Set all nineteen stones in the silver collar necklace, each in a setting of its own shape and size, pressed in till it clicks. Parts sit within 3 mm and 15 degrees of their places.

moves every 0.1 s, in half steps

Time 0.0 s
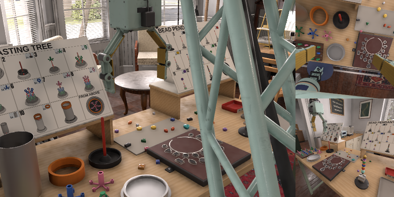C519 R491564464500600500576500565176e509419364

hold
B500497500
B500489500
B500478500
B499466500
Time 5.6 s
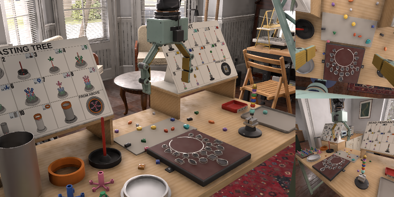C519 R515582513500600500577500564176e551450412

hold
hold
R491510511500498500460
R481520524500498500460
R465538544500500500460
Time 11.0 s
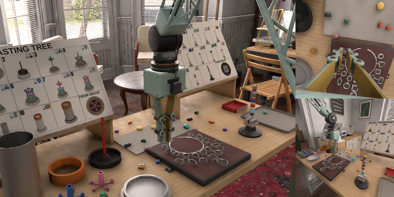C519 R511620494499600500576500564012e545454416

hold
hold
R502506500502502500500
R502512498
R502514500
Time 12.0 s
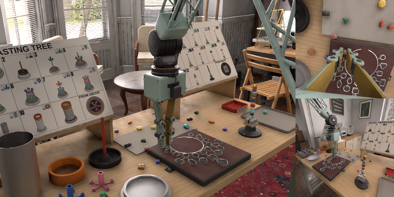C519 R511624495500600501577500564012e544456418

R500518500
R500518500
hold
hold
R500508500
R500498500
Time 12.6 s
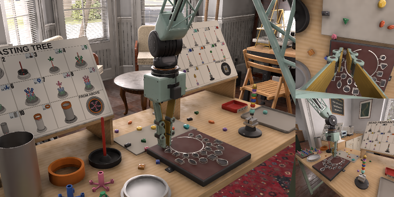C519 R511624495500600500577500564012e544456418

hold
R500498500
R500498500
hold
hold
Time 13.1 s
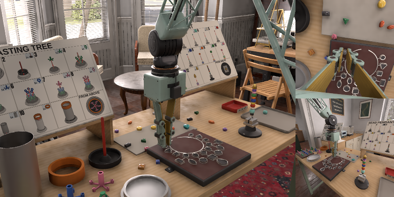C519 R511624495500600500577500564012e544456417

hold
R500500500500500500510
R500500500500500500505
hold
hold
R500494500
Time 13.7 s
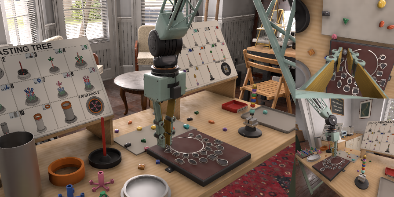C519 R511624495500600500577500564017e544456417

R500482500
R500478500
R500486498
hold
R500502500
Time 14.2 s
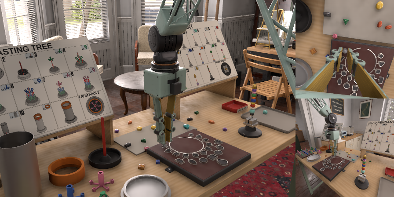C519 R511620494500600501577500564017e545454415

R500502502498500500483
hold
R500500500
hold
hold
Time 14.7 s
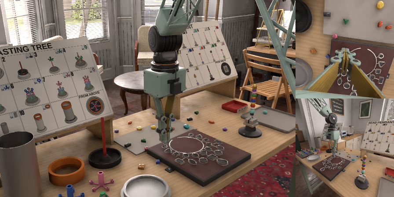C519 R511621494500600500577500564000e545455416

hold
R500504500
R500508500
R500512500
R500512500
R500510500
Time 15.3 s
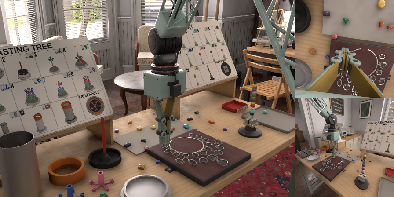C519 R511623494500600500577500564000e544455417

R500510500
R500514500
R500518500
R500518500
hold
R500512500
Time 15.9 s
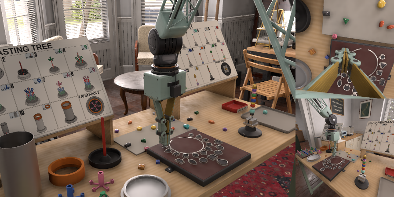C519 R511623494500600500577500564000e544456417

R500502500
R500498500
R500496500
hold
hold
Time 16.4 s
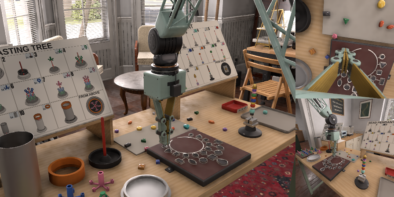C519 R511622494500600500577500564000e544455417

hold
R500486500
R496474504502502500500
R477466522502510500500
R455474541500520498525
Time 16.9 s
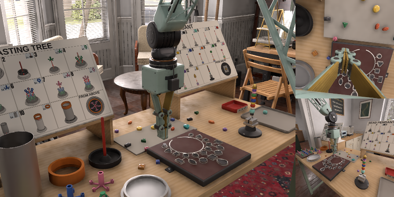C519 R509617497499600501580500560000e545454415

R439488558498534498500
R433500561498544500500
R439512560500548500500
R448520551502548500500
R464522530502538502500
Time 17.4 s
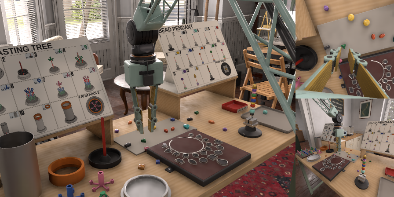C519 R494618511501600499597499525025e535464425

R480520516504526502500
R493512505504512502500
hold
R500502500502500502500
hold
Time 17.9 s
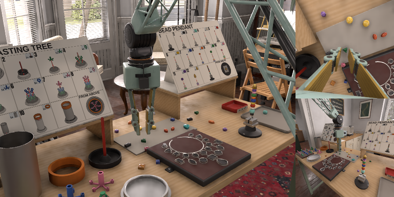C519 R492620512500600500599500517025e534466427

R502504500
R502514500
R500526502500502500500
R500536502
R500534500
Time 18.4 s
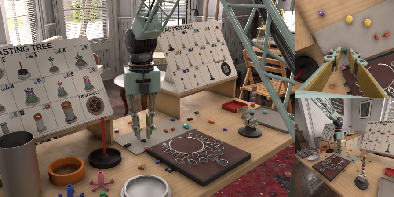C519 R493626513500600500599500516025e533468429

R500524500
R500512500
hold
hold
hold
R500500500500500500484
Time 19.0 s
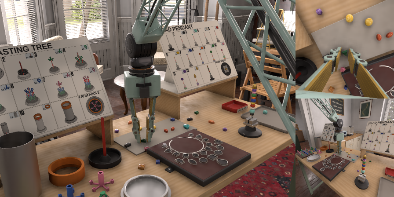C519 R493629513500600500599500516025e532469430

hold
hold
hold
hold
hold
R500494500
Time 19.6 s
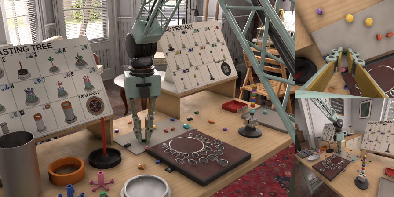C519 R493629513500600500599500516016e532469430

R500482500
R507464491
R519444476
R535442456
R549456439
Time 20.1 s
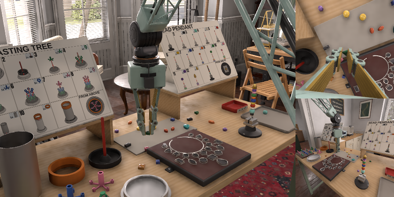C519 R496618508500600501599500516016e537462423

R558478430
R563492427
R558506430
R551518437
R537522454
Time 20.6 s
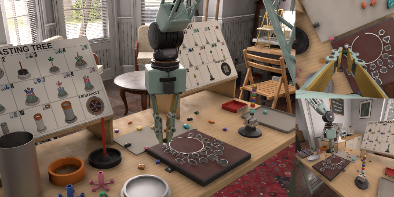C519 R512618489499600502599501516016e546451411

R521522474
R509516491
R502510498
hold
hold
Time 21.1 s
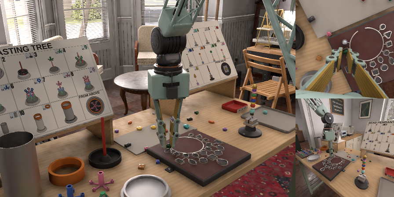C519 R514621487500600500599500516016e546451411

hold
R500506500
R500512498
R500514500
R500512500
R500510500
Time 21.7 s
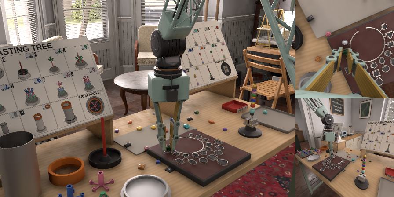C519 R514623487500600500599500516016e545452413

R500510500
R500510498
R500512498
R500516498
R500518500
